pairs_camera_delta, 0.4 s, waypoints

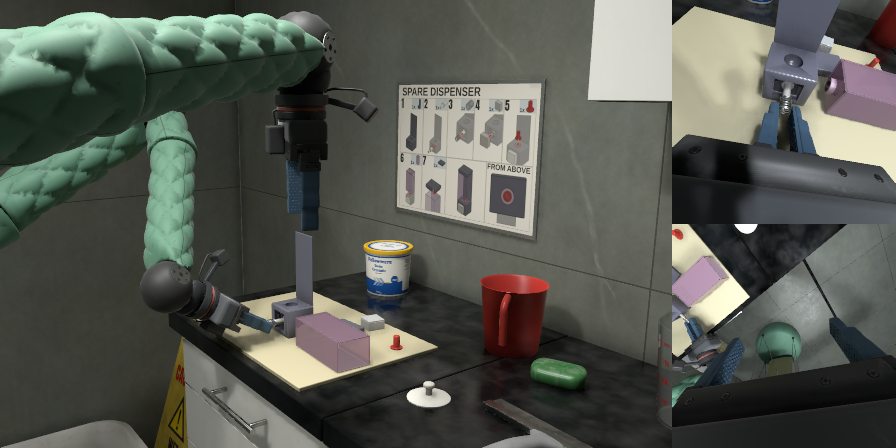R -44 -16 869, 0 98 20, 21 19 -96, 110. L -138 189 1245, 71 39 58, 57 17 -81, 14. Base. Camera 465, 0 -98 -20

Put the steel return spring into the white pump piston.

R: position x=+0 y=+0 z=+0 rotation rx=-0.1 ry=+0.0 rz=+0.0 | L: position x=+16 y=-2 z=+11 rotation rx=+0.0 ry=+0.1 rz=+0.0 grip=-4 | base forward=+0 left=+0 turn_left=+0.0
